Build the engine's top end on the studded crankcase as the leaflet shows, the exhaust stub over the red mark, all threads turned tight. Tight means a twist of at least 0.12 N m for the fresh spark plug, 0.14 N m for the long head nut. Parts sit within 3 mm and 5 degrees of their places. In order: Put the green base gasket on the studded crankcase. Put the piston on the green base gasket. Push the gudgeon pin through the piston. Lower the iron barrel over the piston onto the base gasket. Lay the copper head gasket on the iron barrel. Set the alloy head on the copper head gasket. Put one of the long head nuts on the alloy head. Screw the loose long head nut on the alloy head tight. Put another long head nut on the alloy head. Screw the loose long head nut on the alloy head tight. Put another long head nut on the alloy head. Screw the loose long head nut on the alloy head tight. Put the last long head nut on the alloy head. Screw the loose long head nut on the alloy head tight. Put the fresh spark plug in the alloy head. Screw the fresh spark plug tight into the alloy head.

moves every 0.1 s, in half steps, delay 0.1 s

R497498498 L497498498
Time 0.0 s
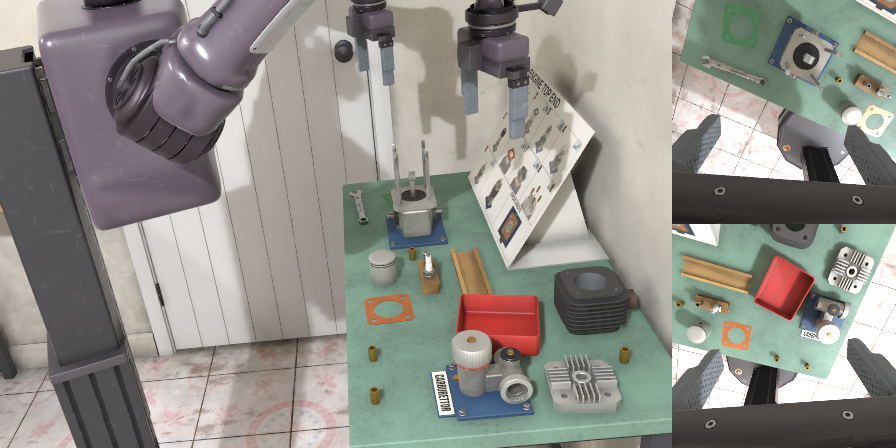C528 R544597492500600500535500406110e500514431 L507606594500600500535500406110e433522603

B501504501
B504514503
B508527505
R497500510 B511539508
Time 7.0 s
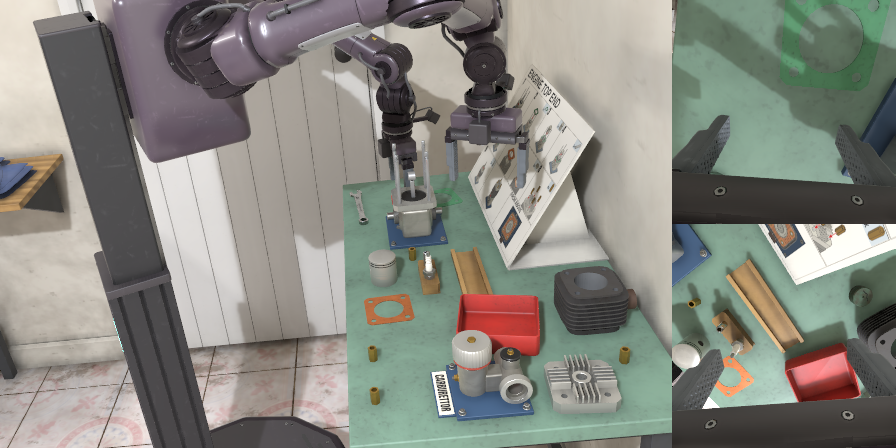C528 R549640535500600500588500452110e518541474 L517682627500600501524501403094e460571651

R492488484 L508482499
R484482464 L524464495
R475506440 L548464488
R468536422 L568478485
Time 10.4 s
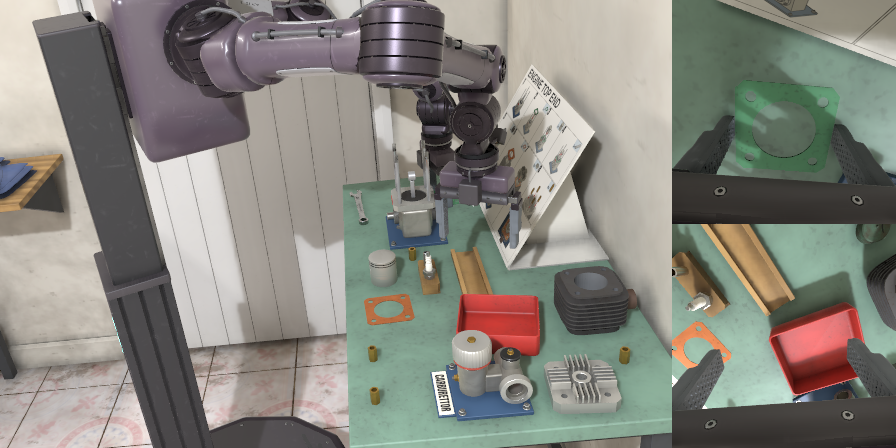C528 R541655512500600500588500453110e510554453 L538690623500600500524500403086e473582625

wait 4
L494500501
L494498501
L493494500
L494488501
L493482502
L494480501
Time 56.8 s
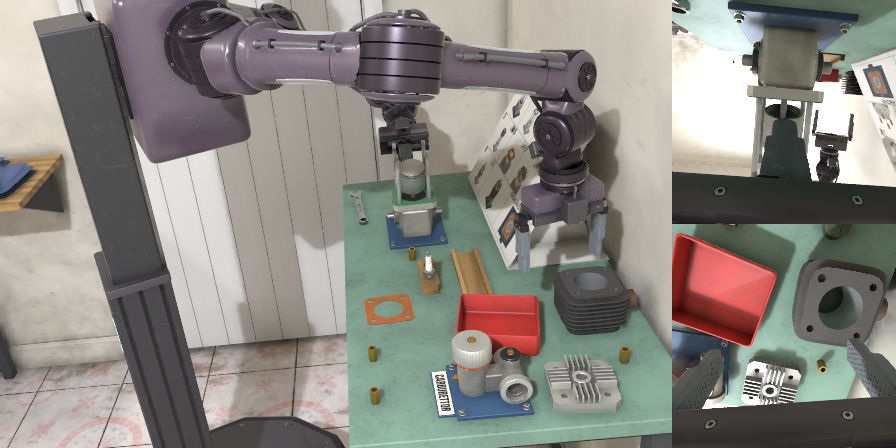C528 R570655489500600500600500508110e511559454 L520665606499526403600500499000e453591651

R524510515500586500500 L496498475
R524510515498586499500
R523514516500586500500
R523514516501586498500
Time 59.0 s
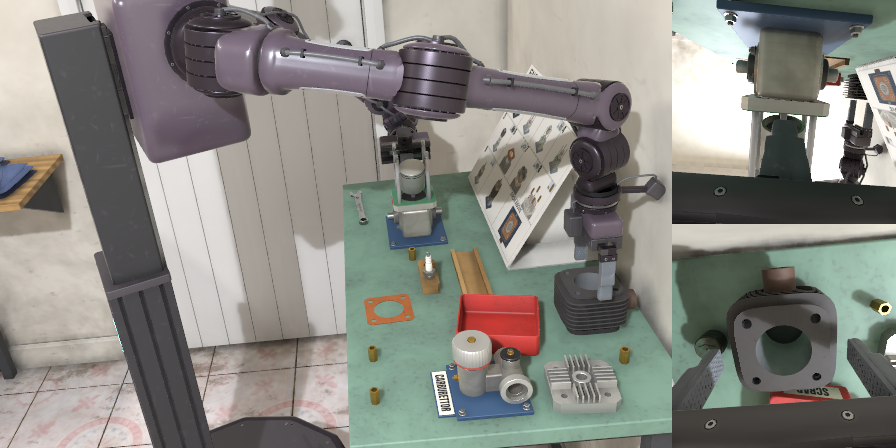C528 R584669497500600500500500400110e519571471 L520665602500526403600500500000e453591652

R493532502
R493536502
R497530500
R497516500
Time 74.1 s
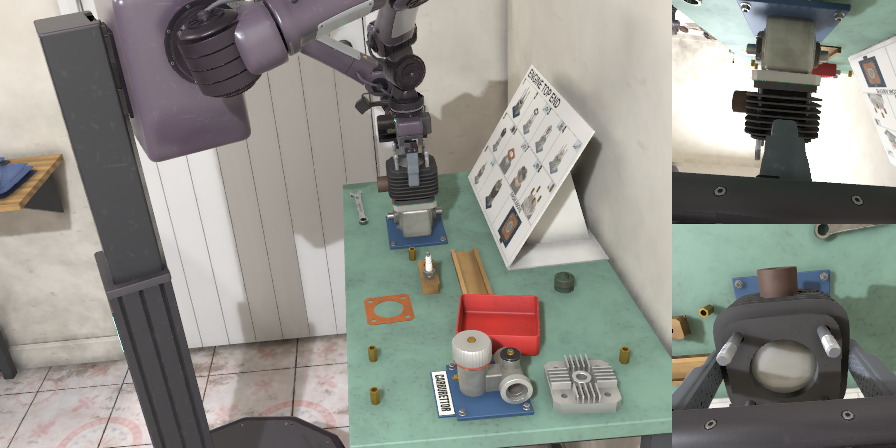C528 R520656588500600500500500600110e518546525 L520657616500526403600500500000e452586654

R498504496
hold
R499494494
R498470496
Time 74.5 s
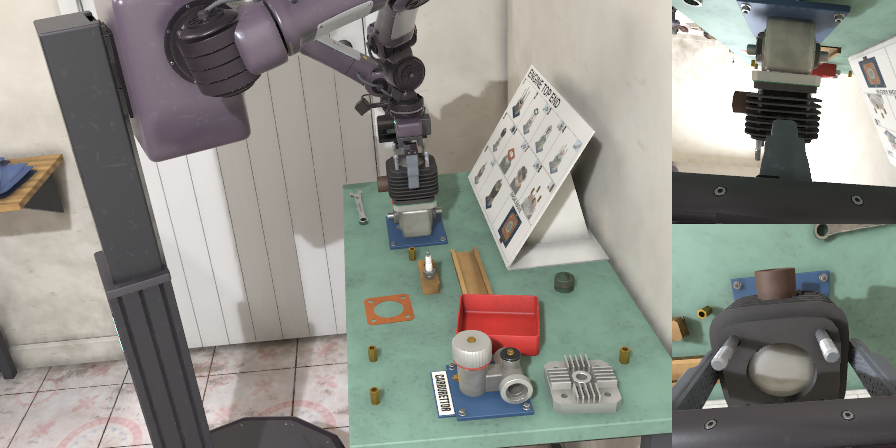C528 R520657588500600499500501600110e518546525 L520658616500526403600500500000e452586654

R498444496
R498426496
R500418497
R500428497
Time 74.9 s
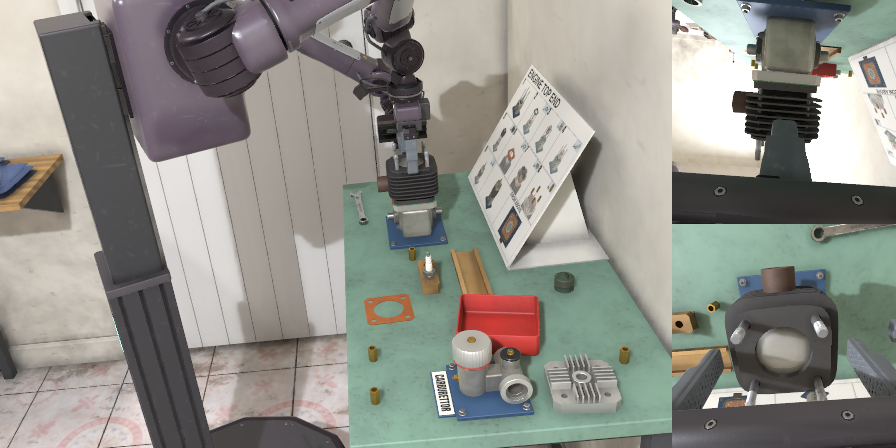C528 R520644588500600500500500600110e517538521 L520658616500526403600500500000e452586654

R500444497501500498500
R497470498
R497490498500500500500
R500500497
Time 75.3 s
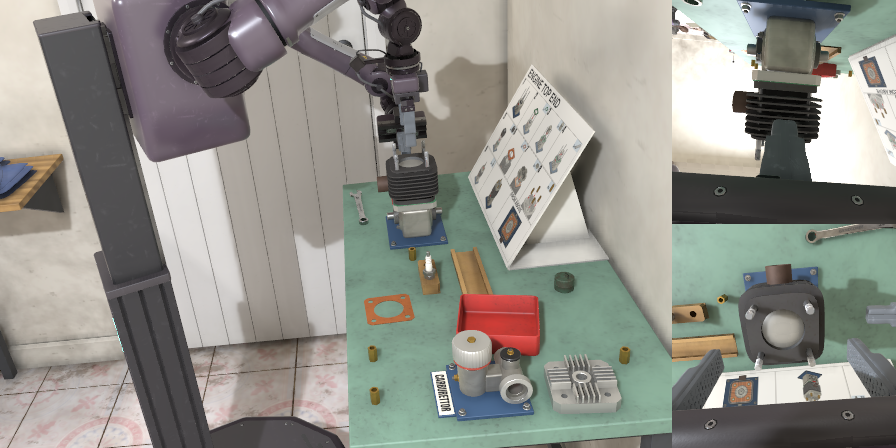C528 R520634588501600500500500600110e516534519 L520658616500526403600500500000e452586654

R500500497
hold
hold
R498500496
Re496496505
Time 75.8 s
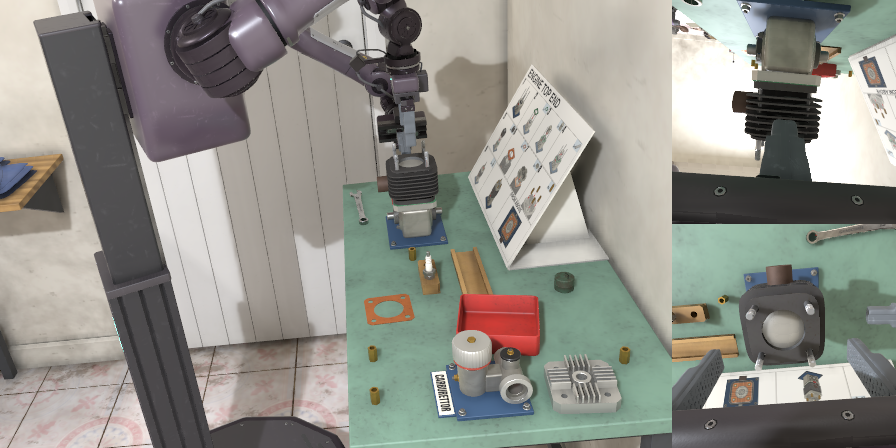C528 R520635588500600500500500600110e517534519 L520658616500526403600500500000e452586654

hold
hold
B498500500
B489501500
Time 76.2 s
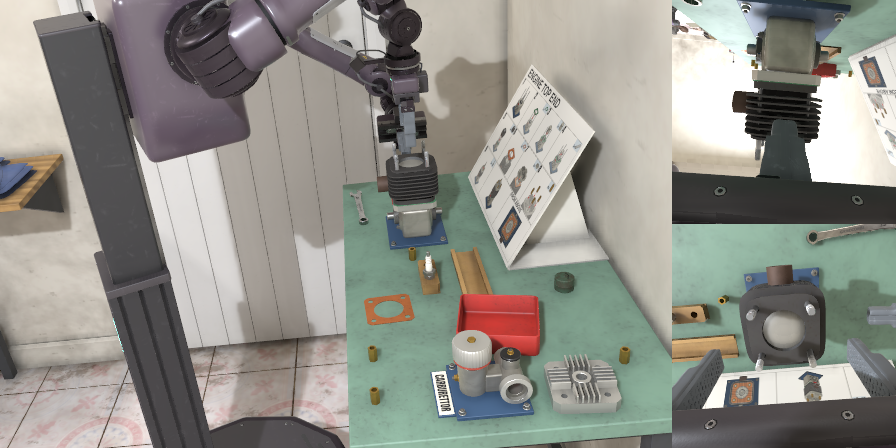C528 R520635588500600500500500600110e516533519 L520658616500526403600500500000e452586654

B475503500
B465504499
B465504499
B476503500
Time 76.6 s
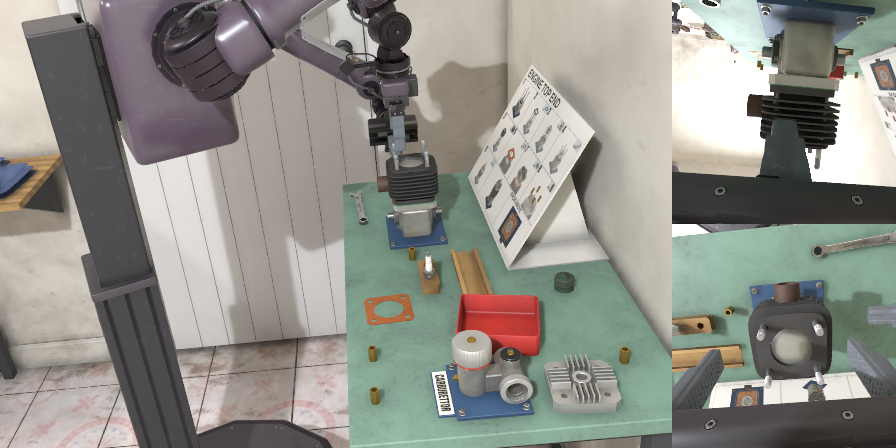C528 R510635584500600500500500600110e503533515 L510658612499526403600500499000e439585651

hold
hold
hold
hold
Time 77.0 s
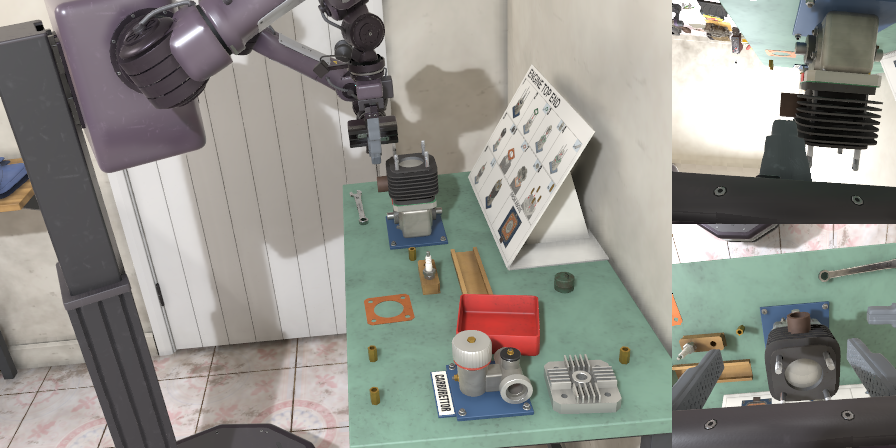C528 R506635583500600500500500600110e501533515 L506658611500526403600500500000e439586649

hold
hold
hold
hold
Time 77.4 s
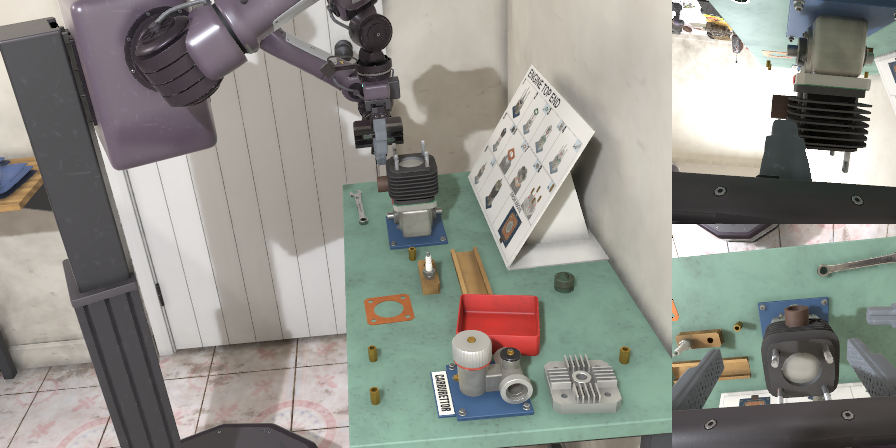C528 R505634583501600500500500600110e501533515 L505657611500526403600500500000e438585650

hold
hold
R496488478500516500460 L492482501509498504500
R492478457500534500460 L480468507520496510500
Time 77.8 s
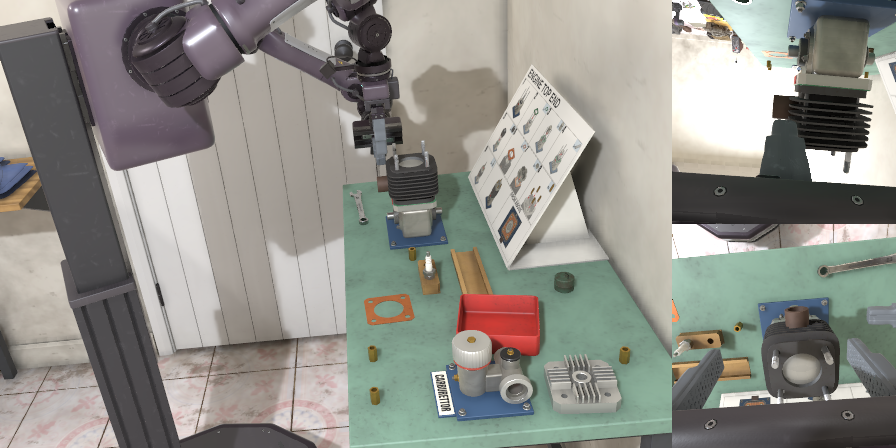C528 R506635583500600500502500600110e502533513 L506658611499527404600501500000e437583652

R491490434501554498460 L467468515532494514500
R493512418500572500500 L455480521541492518500
R494524414502580501460e518526424 L452488529546490521500
R496528418500584500472e513528431 L452492532549488521500
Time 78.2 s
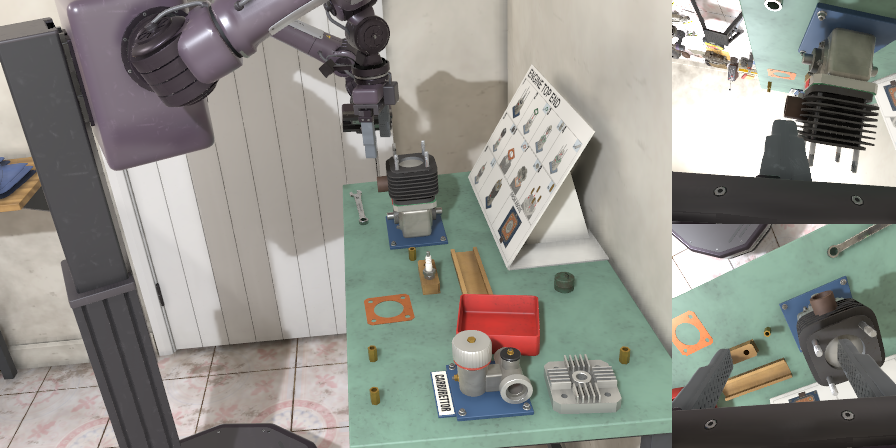C528 R505635568500600500546500589079e506536497 L498652616500551414599512507000e428566662

R494530424500586500500e510530435 L452494532550484519500
R493530428500586500500e506530438 L451496534549482518500
R493532428499586502500e502532440 L452496535550482516500
R495534432499586502500e498534442 L452498535551480515500e471474513
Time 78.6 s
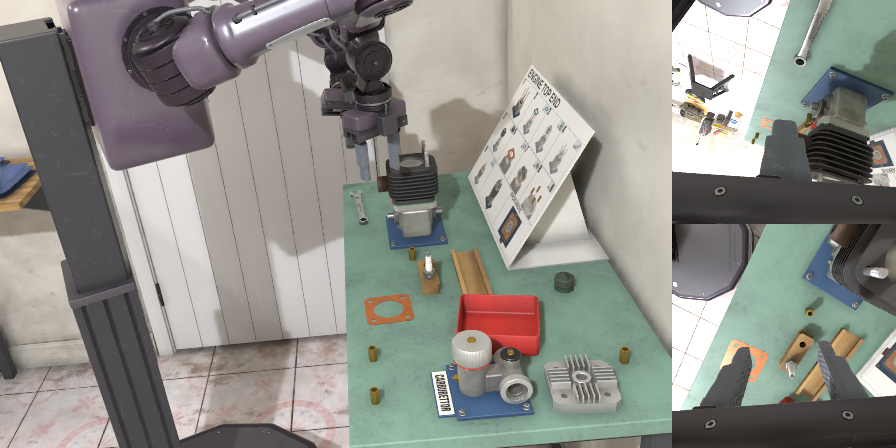C528 R504641552500600500591499542058e507542482 L488651623500579438594520526000e418554666

R495538435500586500500e496534445 L452498535551478512500e470488510
R494540436500586500500e493534448 L451500536549478511500
R493542438500586500500e491536444 L449502540549478508500
R495544439500586500500e488536449 L449506540546476504500
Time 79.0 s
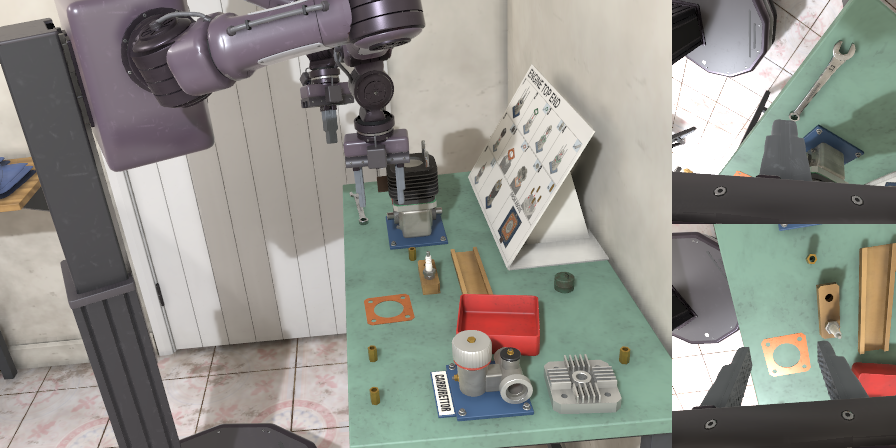C528 R503650538500600500598500478058e505550469 L477651631500596472587514548000e411550668

R495550442500586500500e487538453 L456514533540480502500
R496554445500586500500e486538458 L467520525533484502500e508508499
R495562449500586500500e485546462 L482514511519492501500
R495570452500584500500e482556460
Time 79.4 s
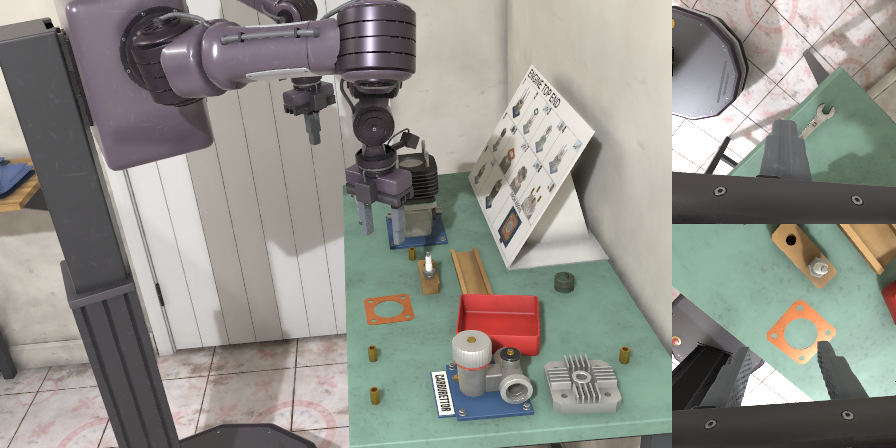C528 R502662525500600500563500423058e502559459 L469655638500600499578501562000e411551668

R497572460500578500500 L498498499500500500500
R496572472500570500500
R498564486500550500500e494548498 L497498500
R499552494500528500500e499536504
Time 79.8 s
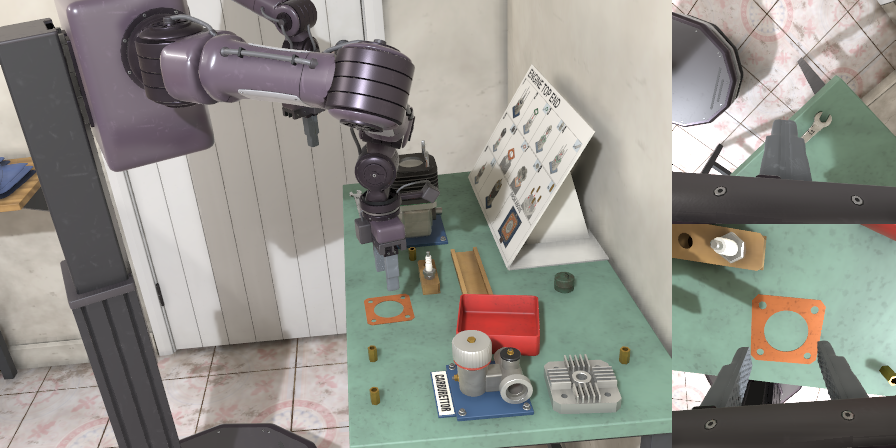C528 R502678518500600500512500401058e499570455 L469655638500600500578500562000e411551668

R498528499501512498500e501518506
hold
L498498499
R498498499500500500500
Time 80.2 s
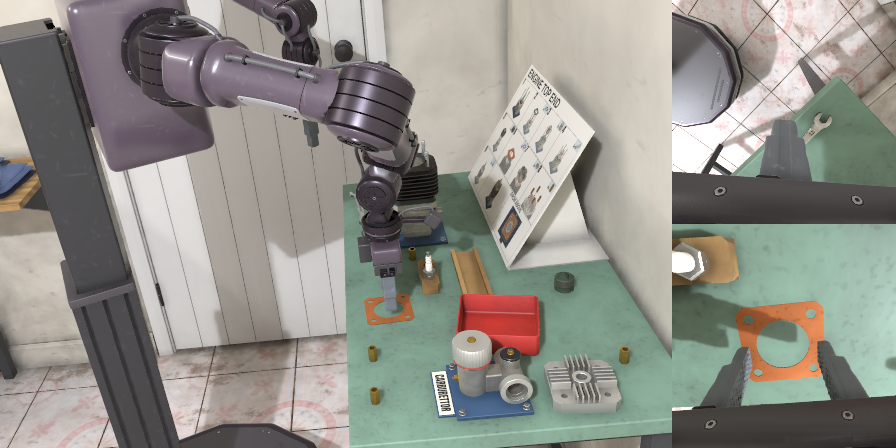C528 R502684517500600500503500400058e499572455 L469655638500600500578500562000e410551668

R498498499
hold
L499500502
hold
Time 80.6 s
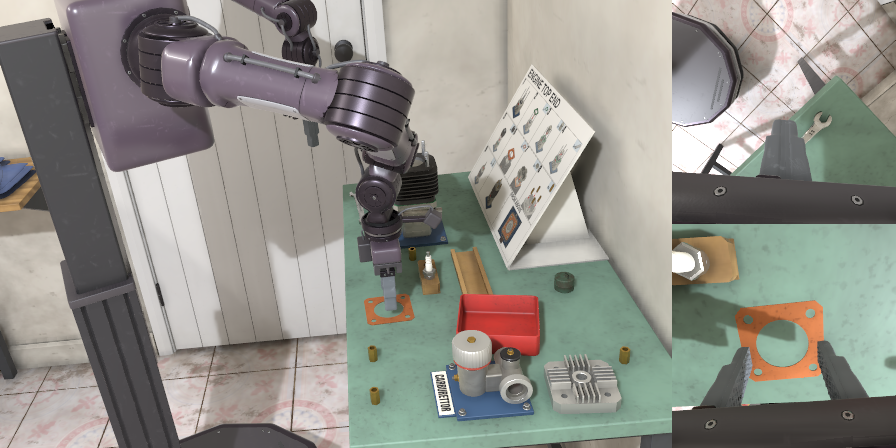C528 R502683517500600500503500400058e499572455 L469655638500600500578500562000e411551668

L497500500
hold
hold
R496512502500498500500
R492526504
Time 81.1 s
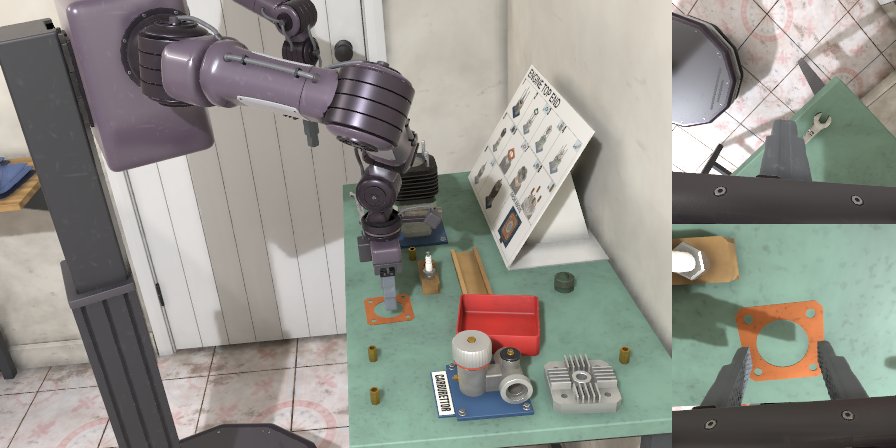C528 R502684518500600500504500400058e499573456 L469655638500600500578500562000e411551668

R494526501
R497518500
R498514499
R498510499
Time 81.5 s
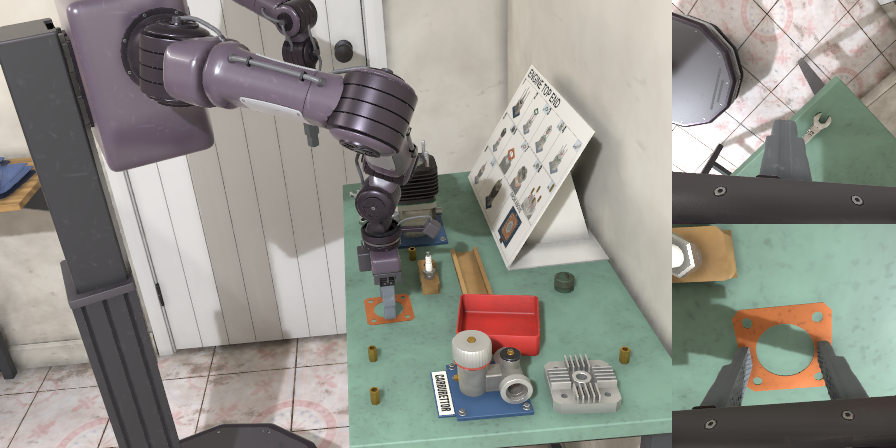C528 R501689518500600500504500400058e500575458 L469655638500600500578500562000e411551668

hold
R498504499
hold
hold
R490506497
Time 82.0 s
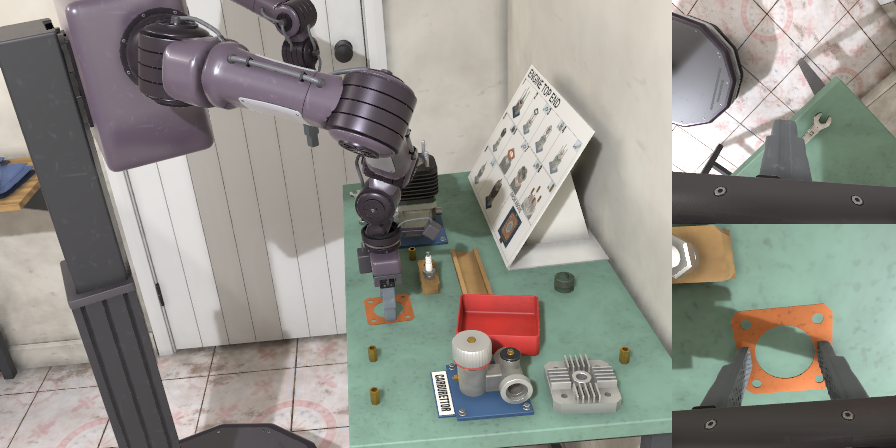C528 R501689518500600500504500400058e500575458 L469655638500600500578500562000e411551668

R480508493
R462508487500502500500
R447508481500504500500e483518480
R439508478500504503500
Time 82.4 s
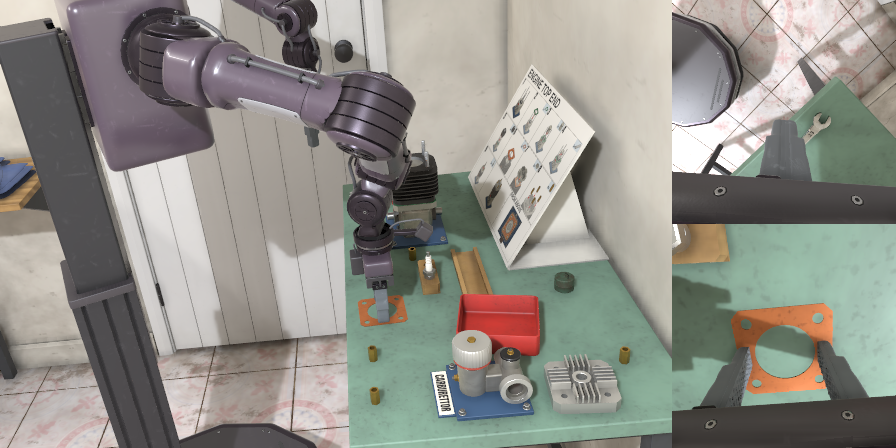C528 R495689517501600500503500400058e498577455 L469655639500600500578500562000e411551668

R441508479500504503500
R450508484500504500500
R463508486
R475508490500502503500
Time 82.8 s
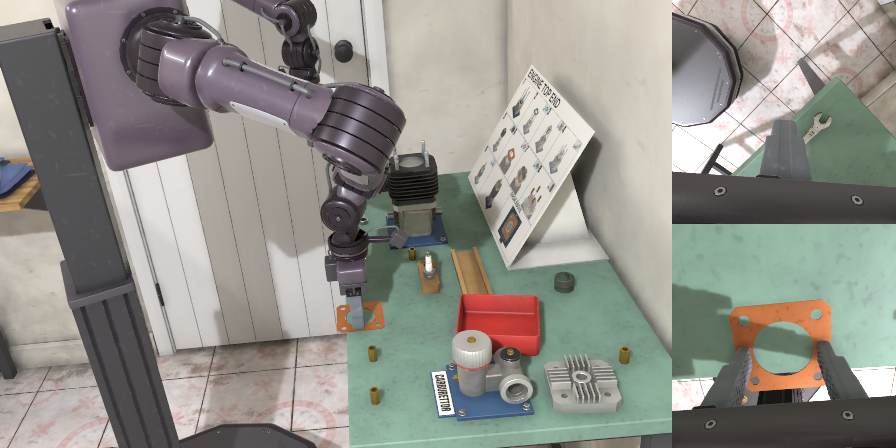C528 R486689514501600500501500400058e495578451 L469655639500600500578500562000e411551668

R481508491
hold
R492508494
hold
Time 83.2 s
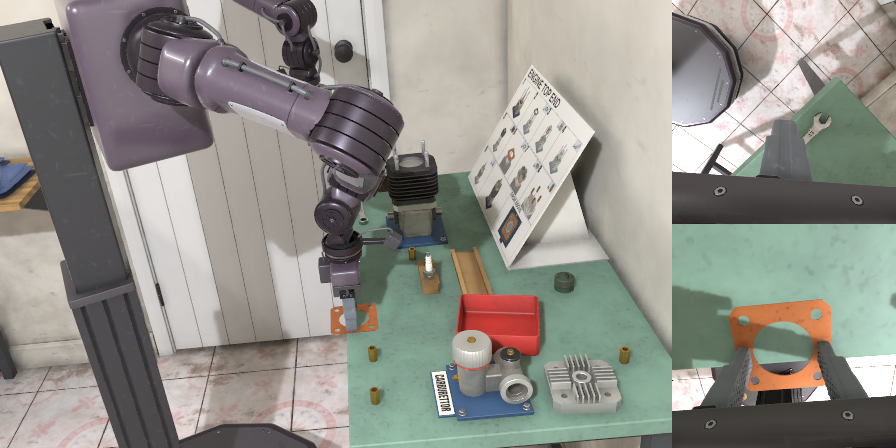C528 R484689513500600500500500400058e495578451 L469655639500600500578500562000e411551668

hold
R497500498500500500533
R498492499
R489490502
R474492501
R470498500
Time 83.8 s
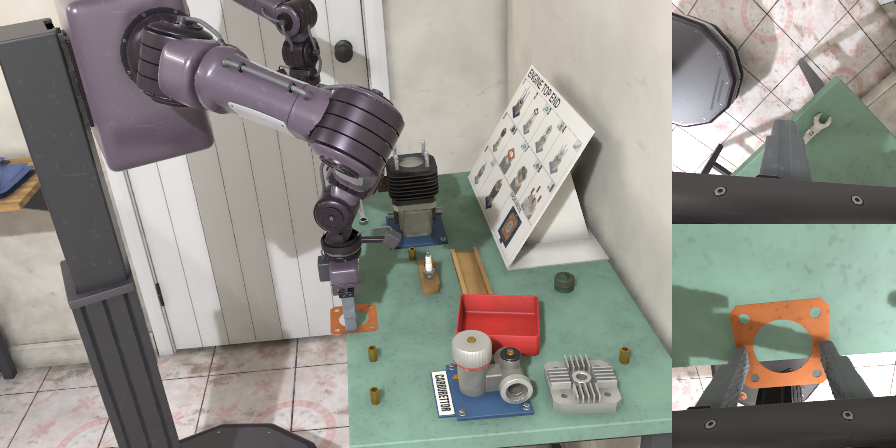C528 R482688513500600500500500400078e495578451 L469655638500600500578500562000e411551668

R474500498
R483500500
hold
hold
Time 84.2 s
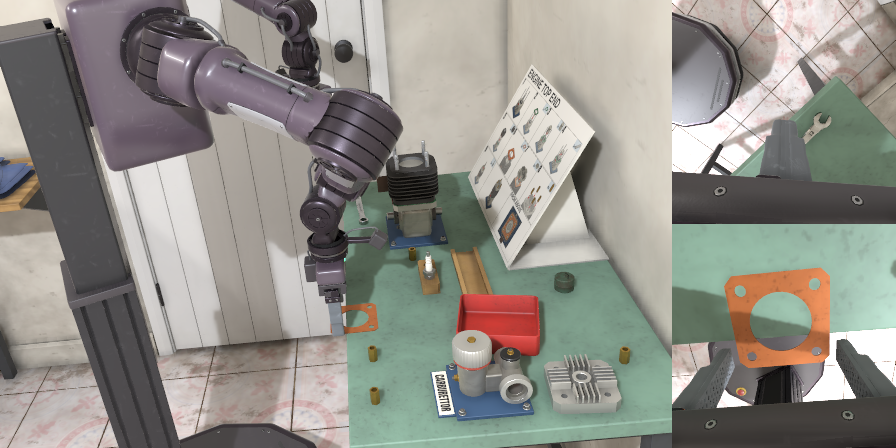C528 R478688513500600500500500400091e494579451 L469655638500600500578500562000e411551668

hold
R498500499
hold
R499502502
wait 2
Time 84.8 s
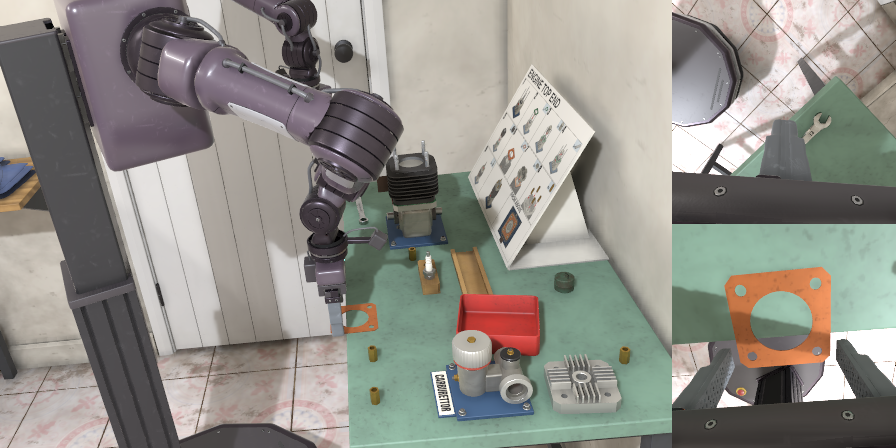C528 R478689514500600500500500400091e495579451 L469655638500600500578500562000e411551668

hold
R498500496
R496504495
R497508498
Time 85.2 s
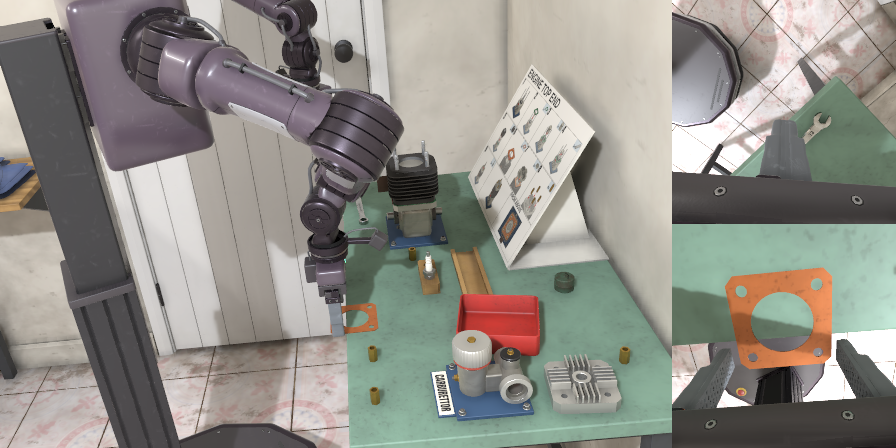C528 R478689513500600500500500400091e494580451 L469655638500600500578500562000e411551668

R498510499
R498508499
R498506499
R498504499
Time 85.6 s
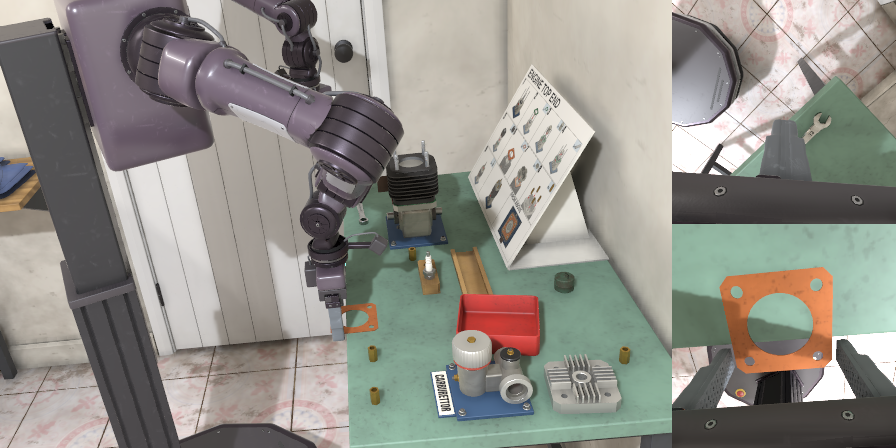C528 R478691513500600500500500400091e494580451 L469655638500600500578500562000e411551668

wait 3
R497500500500500500460
R498500499500500500460
R498498499500500500460
hold
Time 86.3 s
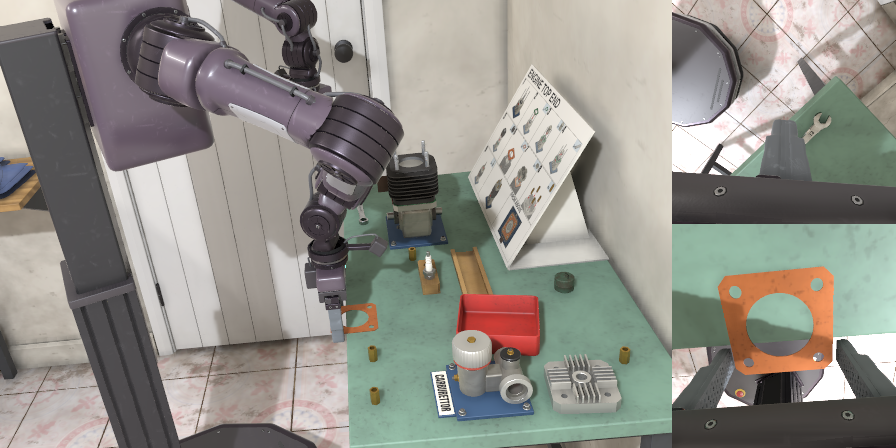C528 R478691513500600500500500400091e494581451 L469655638500600500578500562000e411551668

hold
R500500500500498500460
R500500500500498500490
R498500499500500500490
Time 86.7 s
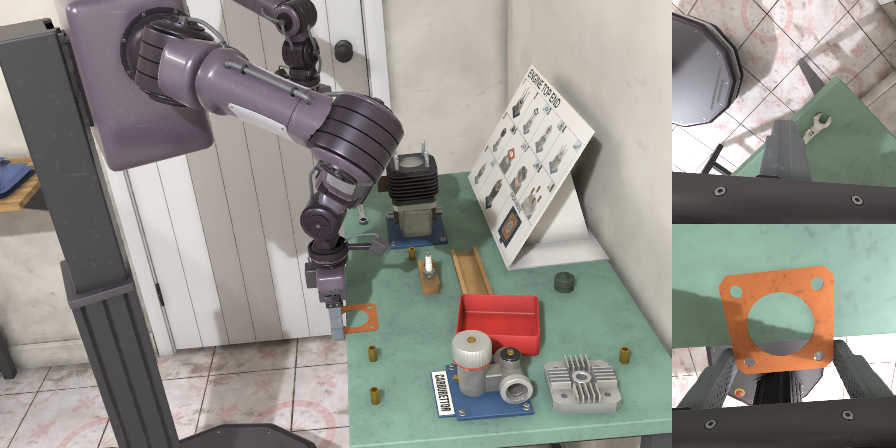C528 R478691513500600500501500400084e494581451 L469655638500600500578500562000e411551668

R498500499500500500490
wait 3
R498486499e506488502
R499462502500494500500
R504436508500484500500
R510418517500470500500
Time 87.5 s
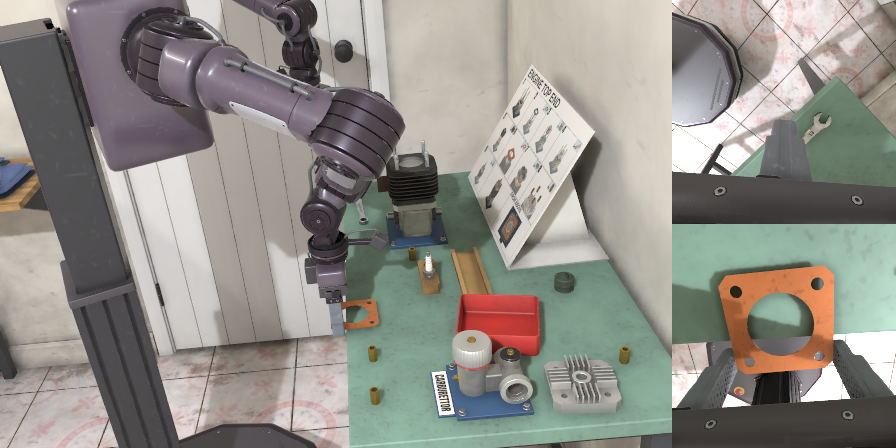C528 R478686513500600500505500400084e495577450 L469655638500600500578500562000e411551668

R518410533500456500500
R527410547500448500500
R536414559498442499500e540460554
R542420565498440499500e541454562
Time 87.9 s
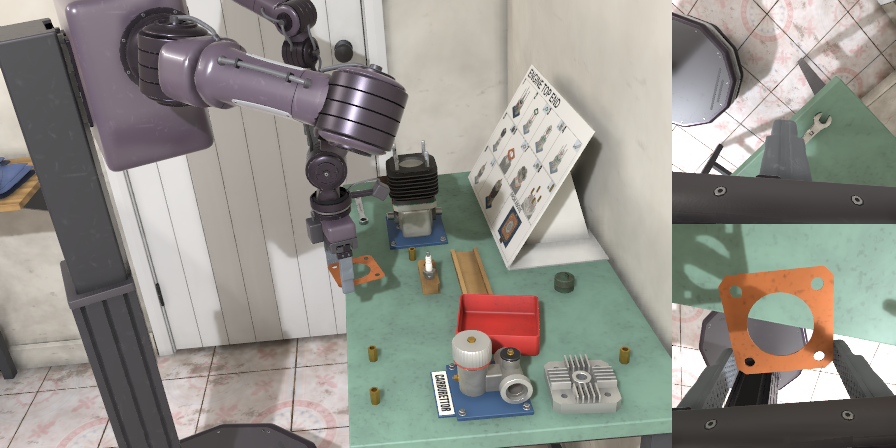C528 R483666522500600501538501408084e500569456 L469655638500600500578500562000e411551668

R543426571500438500500e538440570
R543432573500436500500e532424578
R546438576500436500500e525428575
R550442578500438500500e515430575
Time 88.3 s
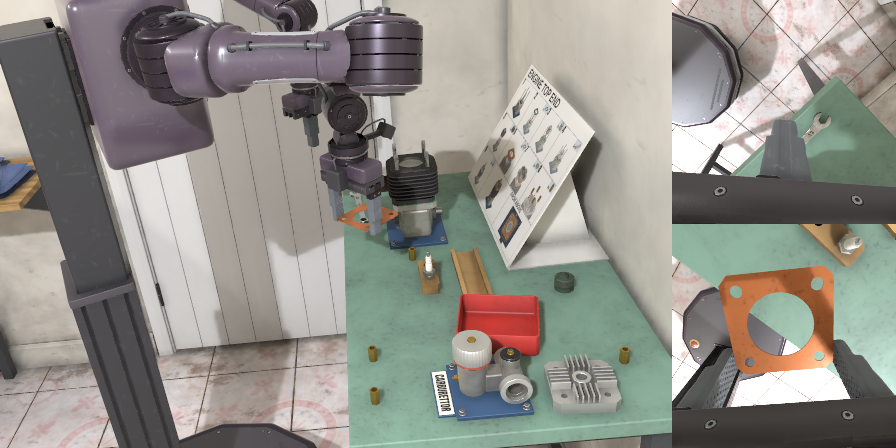C528 R494651538500600500577500436084e507554472 L469655638500600500578500562000e411551668

R550446581501440498500e509440576
R552450582501442498500e505454575
R552456585502446501500e497450582
R554460586502450501500e492454586
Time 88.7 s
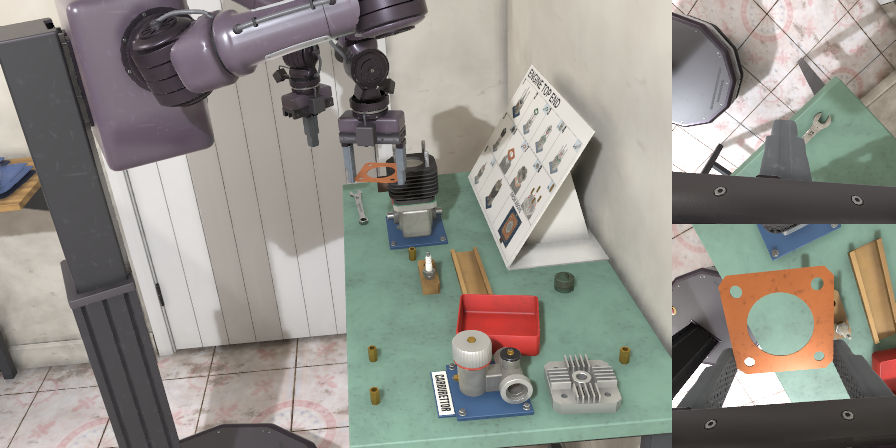C528 R505639556499600500597500477084e508542490 L469655639500600500578500562000e411551668

R555468584501462498500e492474586
R551480579501482498500e492494586
R544498569501494498500
R534518552
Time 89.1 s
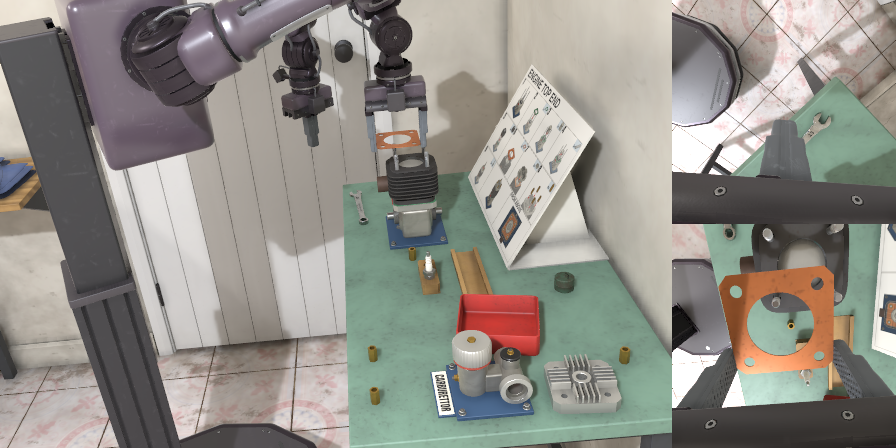C528 R517634575499600500600501499084e505538507 L469655639500600500578500562000e411551668

R520528530
R507530510
R500522500
R498512496
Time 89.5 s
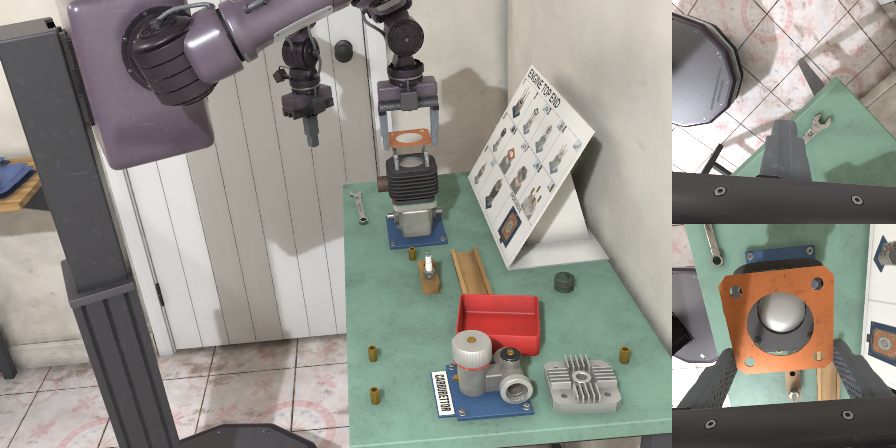C528 R521640581500600500600500500084e505543513 L469655639500600500578500562000e411551668

R498504496
hold
hold
hold
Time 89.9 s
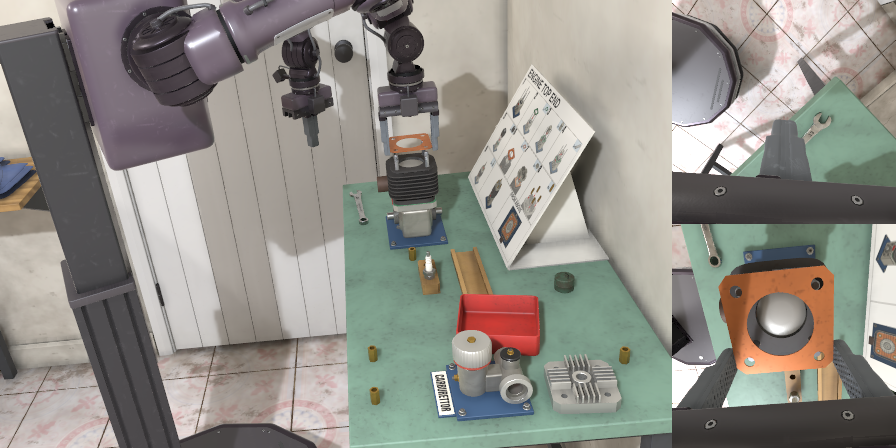C528 R521641581500600500600500499084e506543513 L469655639500600500578500562000e410551668

hold
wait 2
R499498494
hold
hold
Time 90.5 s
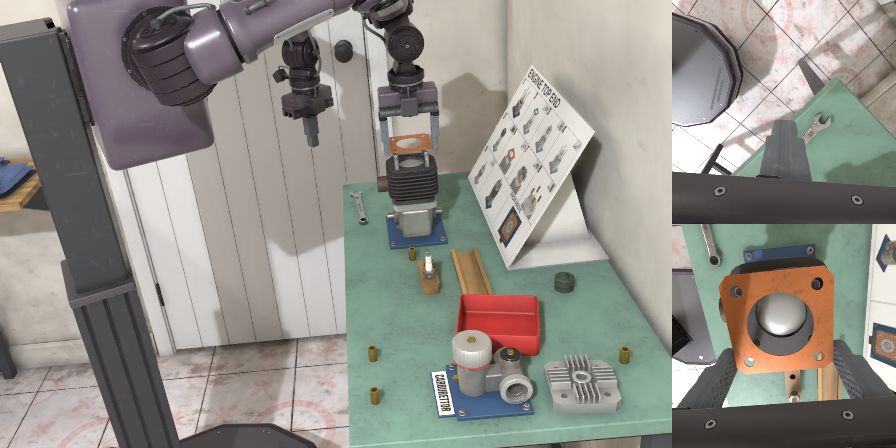C528 R521641581500600500600500499084e506543513 L469655639500600500578500562000e410551668

hold
R498502496
R496506495
R496508495
R498508496
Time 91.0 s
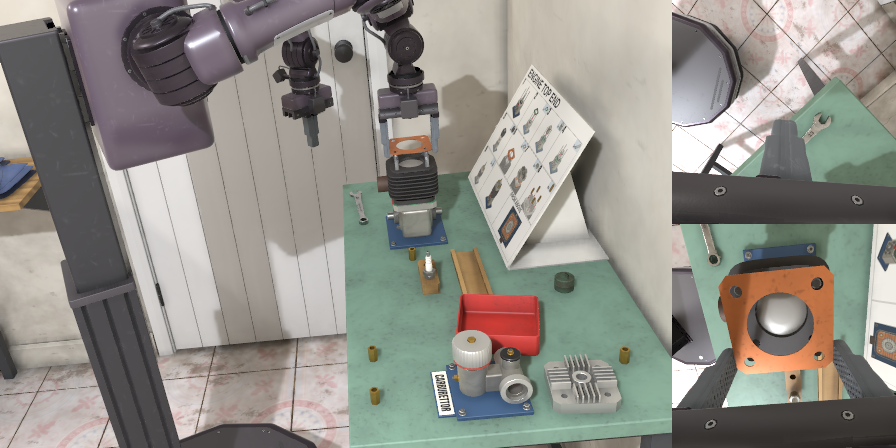C528 R520642580500600500600500499084e506544513 L469655639500600500578500562000e410551668

R500506497
R500506497
R497508498
R497510498
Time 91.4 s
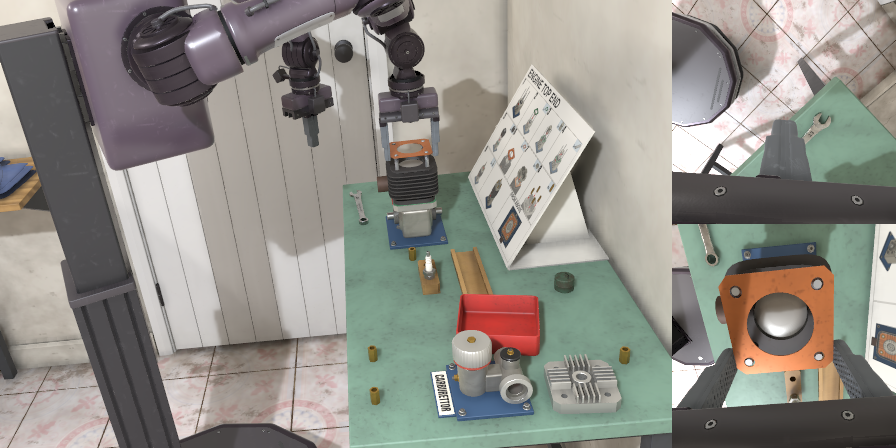C528 R520644581500600500600500499084e506545513 L469655639500600500578500562000e410551668

R498510496
R498512496
R498512496
R500514497
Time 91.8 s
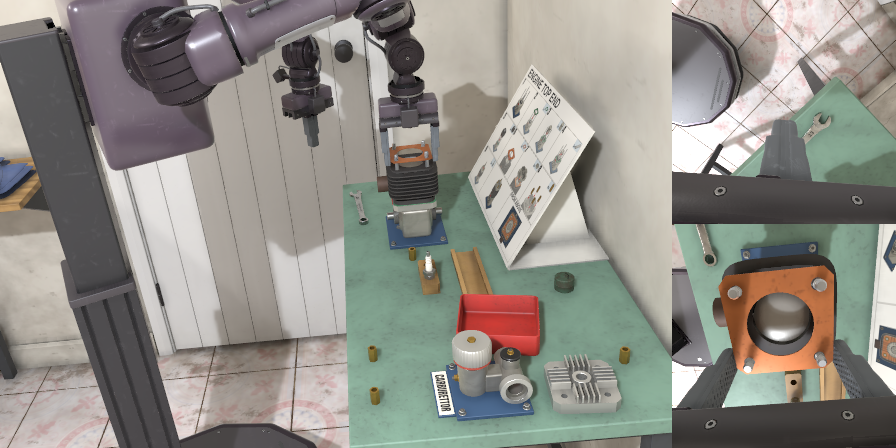C528 R520647580500600500600500499084e506547513 L469655639500600500578500562000e410551668

R500514497
R500510497
hold
R498496496
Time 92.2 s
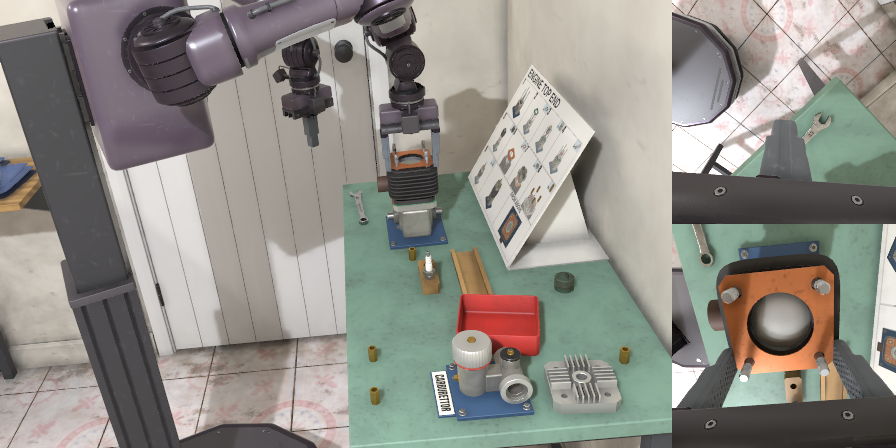C528 R521649580500600500600500499084e507548514 L469655639500600500578500562000e410551668

R497496498
R498500499
hold
hold
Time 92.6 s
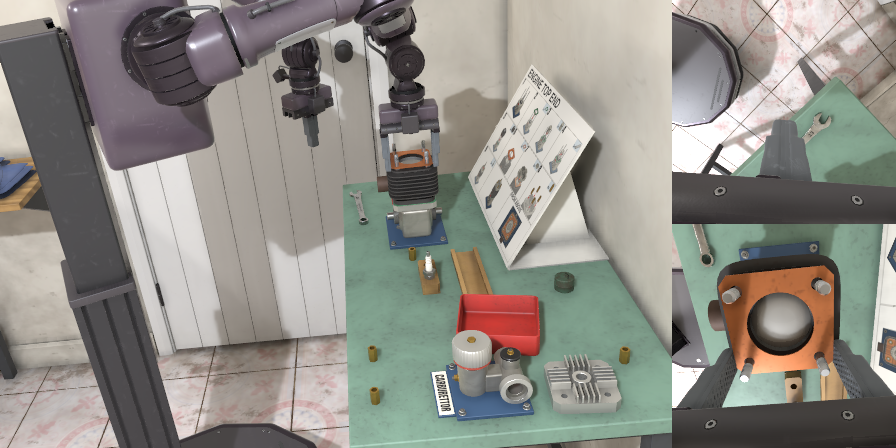C528 R520649581500600500600500499084e506548514 L469655639500600500578500562000e410551668

R498498496
hold
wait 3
R500500497500502500510
R500502497
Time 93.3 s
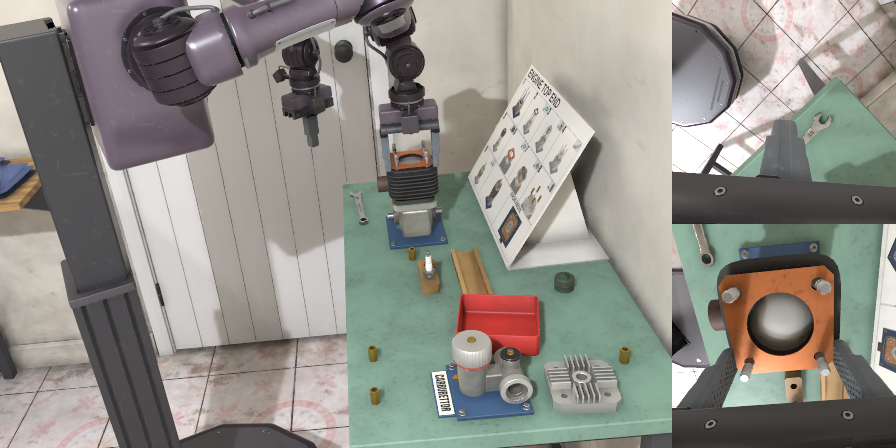C528 R521649580500600500600500499084e507548514 L469655639500600500578500562000e410551668

hold
hold
hold
hold
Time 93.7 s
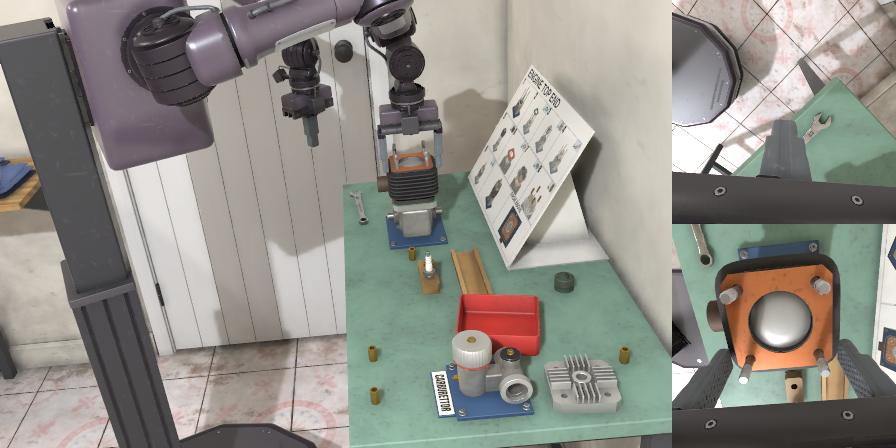C528 R521650580500600500600500499094e507549514 L469655639500600500578500562000e411551668

hold
hold
R498472496500500500517
R500446493e494466495
R509444467500508500500
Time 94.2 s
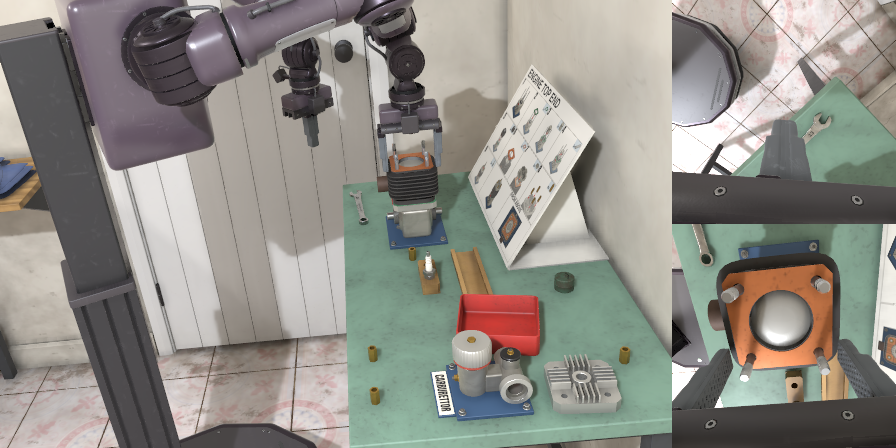C528 R521646580500600500600500499094e506545513 L469655639500600500578500562000e410551668

R520460435500518500500
R532484405500526500500
R540504388500532500500
R542516382500536500500e504510414
